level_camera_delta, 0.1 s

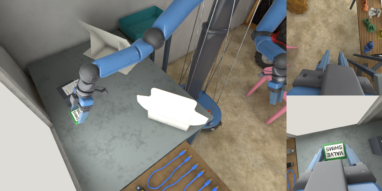R -292 653 370, -41 86 -30, -58 0 81, 69. L 710 747 503, 20 88 -44, -92 1 -39, 30. Base. Camera 1720, 0 81 59, 100 0 0

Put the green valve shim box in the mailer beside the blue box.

R524506524498508499495 L500500501 B500500500
